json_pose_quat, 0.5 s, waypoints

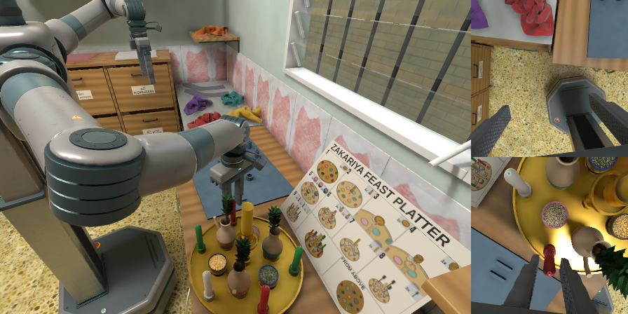R 457 -499 100, 0 0 -100, -96 -26 0, 34. L 415 195 325, 0 0 -100, 0 -100 0, 128. Base. Camera 204 -938 633, 42 70 -57, 86 -51 0
{"right": {"position": [0.457, -0.499, 0.100], "rotation": [0.001, 0.795, -0.607, -0.001], "gripper": 0.034}, "left": {"position": [0.415, 0.195, 0.325], "rotation": [0.001, -1.000, -0.001, 0.001], "gripper": 0.128}, "base": [0.000, 0.000, 0.000]}

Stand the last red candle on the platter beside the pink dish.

{"right": {"position": [0.458, -0.499, 0.129], "rotation": [0.001, 0.795, -0.607, 0.000]}, "left": {"rotation": [0.000, -1.000, -0.001, 0.001]}}
